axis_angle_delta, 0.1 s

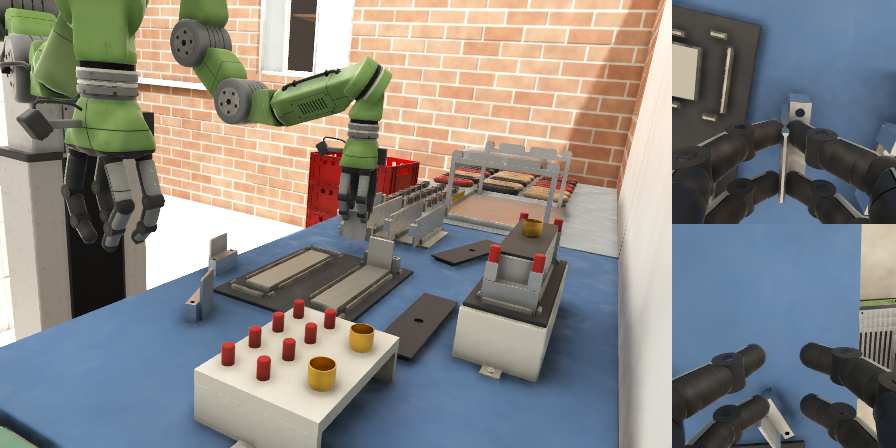R 431 -329 141, 0 0 -100, -100 4 0, 20, tips 18 -18 147, 18 18 146, -18 18 146, -18 -18 146. L 487 181 78, 1 0 -100, -20 98 0, 0, tips 18 7 146, 18 -7 146, -18 -8 146, -18 6 146. Base. Camera 912 -691 325, -46 85 -27, 87 49 8

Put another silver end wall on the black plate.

right position: 0.0 0.0 0.0; gripper: 2.0; thumb: 0.0 0.0 0.0; index: 0.0 0.0 0.0; middle: 0.0 0.0 0.0; ring: 0.0 0.0 0.0
left position: -1.5 -4.6 1.9; rotation: 0.00 0.01 -1.00 6.5; thumb: 0.0 -1.4 -0.7; index: 0.0 2.2 -1.2; middle: 0.0 2.1 -1.1; ring: 0.0 -2.1 -1.2
base: 0.0 0.0 0.0
